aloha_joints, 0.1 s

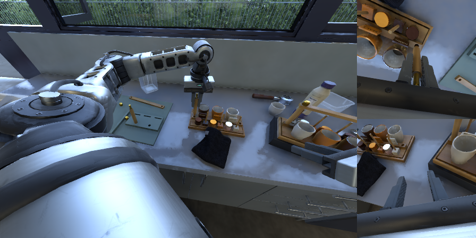R joints 101 46 -118 108 -86 14 -4, 502 -53 124, 40 71 -58, 87 -49 0, 41. L joints 72 63 -67 102 -97 98 -98, 439 321 109, 1 0 -100, -71 70 0, 15. Torso joints 413. Base. Head 48 45. Camera 95 60 439, 48 52 -71, 74 -67 0
[1.257, 1.092, -1.165, 1.779, -1.691, 1.716, -1.704, 0.14, 1.757, 0.802, -2.056, 1.883, -1.494, 0.241, -0.068, 0.37, 0.413, 0.000, 0.000, 0.000, 0.831, 0.785]

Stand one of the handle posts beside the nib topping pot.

[1.250, 1.097, -1.169, 1.793, -1.701, 1.707, -1.705, 0.06, 1.757, 0.803, -2.056, 1.883, -1.494, 0.241, -0.068, 0.37, 0.413, 0.000, 0.000, 0.000, 0.830, 0.785]
